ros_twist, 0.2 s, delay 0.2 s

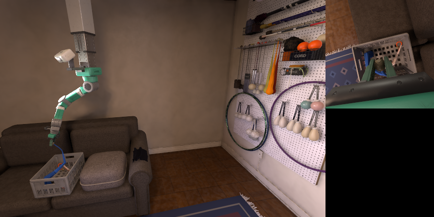R 374 -217 868, 15 -34 -93, -92 -39 0, 26. Base. Camera 1293 1149 1552, -92 -27 -27, -27 96 -2

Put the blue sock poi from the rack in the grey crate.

twist: {linear: {x: -0.180, y: 0.020, z: -0.161}, angular: {x: 0.06, y: 0.02, z: 0.00}}
gripper: {position: 0.000}
cmd_vel: {linear: {x: 0.000, y: 0.000}, angular: {z: 0.00}}
